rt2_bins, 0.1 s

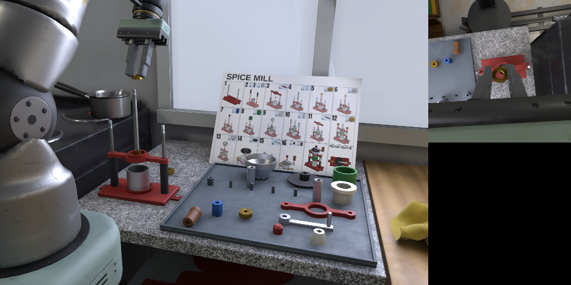R 494 72 307, -45 2 -89, 4 100 0, 23. Camera -289 -352 414, 91 27 -30, 29 -96 1

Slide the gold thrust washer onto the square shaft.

0 127 129 126 128 128 130 255
